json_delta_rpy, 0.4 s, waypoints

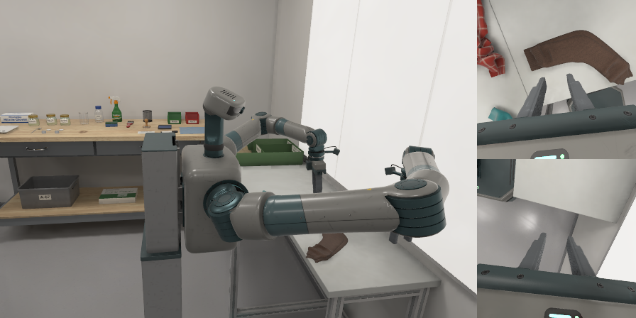R 613 -239 1005, 0 0 -100, 100 7 0, 45. L 557 230 947, 13 -3 -99, -18 -98 0, 45. Base. Camera -87 -1003 1536, 21 93 -31, 98 -21 4

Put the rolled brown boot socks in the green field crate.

{"right": {"position": {"x": 9.8, "y": 0.4, "z": 4.2}, "rotation": {"roll": 0.1, "pitch": 0.2, "yaw": 24.4}}, "left": {"position": {"x": 0.1, "y": -0.4, "z": 0.1}}, "base": {"forward": 0.0, "left": -0.1, "turn_left": 0.0}}
